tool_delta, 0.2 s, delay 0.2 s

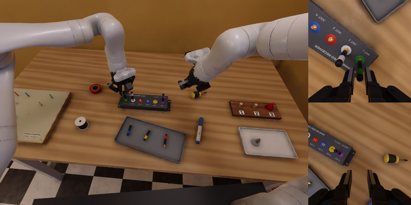R 136 477 460, -20 88 42, 91 0 41, 27. L -147 570 513, 0 100 0, -83 0 -55, 18. Camera 670, 0 79 61, 100 0 0

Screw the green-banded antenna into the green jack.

R500500500 L500501501500500456500
